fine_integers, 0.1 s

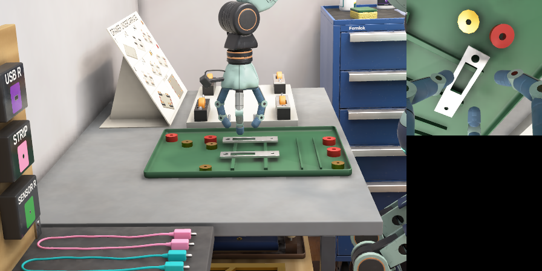R 433 302 808, 1 0 -100, 9 -100 0, 58, tips 0 -37 147, 32 19 146, -32 19 146. Base. Camera 208 1843 1238, 19 -94 -28, -98 -19 -4
43348,30172,80850,31366,1451,130,5825,0,-3732,14673,3204,1853,14639,-3205,1858,14639,0,0,0

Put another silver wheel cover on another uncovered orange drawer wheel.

43450,30820,80337,31441,1697,103,5802,0,-3714,14598,3151,1817,14639,-3152,1822,14640,3,11,-1
